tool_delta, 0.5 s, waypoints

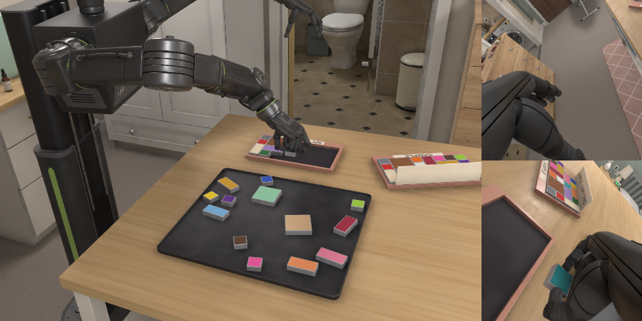R 100 592 1037, 0 100 0, 92 0 -39, 13, tips 14 21 90, 14 57 92, 5 37 53, -8 35 48, -18 35 43. L 171 405 1447, 0 100 1, -100 0 3, 81, tips 13 10 103, 18 -89 104, 3 -90 105, -11 -90 102, -24 -88 86. Base. Camera 1496, -2 50 86, 100 5 0

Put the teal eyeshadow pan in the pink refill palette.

R569466521500501502487t500506498i501493498m500500500r499501499l500499500 L500500500500500500500 B500500500
